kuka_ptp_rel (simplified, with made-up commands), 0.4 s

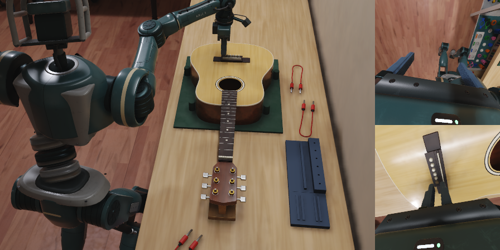R joints 98 -15 84 64 -94 -101 29, 553 -386 134, 0 0 -100, -98 -17 0, 15. L joints -3 133 40 103 -38 106 -142, 308 281 344, 0 0 -100, 0 -100 0, 110. Torso joints 262. Base. Camera -1027 -720 1119, 73 23 -65, 28 -96 -2

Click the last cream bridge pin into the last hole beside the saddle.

R: PTP_REL {A1 -0.03, A2 1.71, A3 0.13, A4 -3.72, A5 0.51, A6 0.08, A7 2.07}
